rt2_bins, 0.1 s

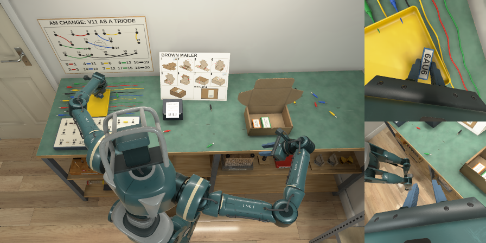R 436 -382 224, -1 67 -74, 100 1 -1, 35. L 469 690 21, 5 37 -93, 99 -13 1, 25. Base. Camera -272 -357 1360, 49 28 -82, 47 -88 -2

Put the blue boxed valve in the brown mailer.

0 128 128 128 128 128 128 174 128 128 128 128 128 128 214 128 128 128
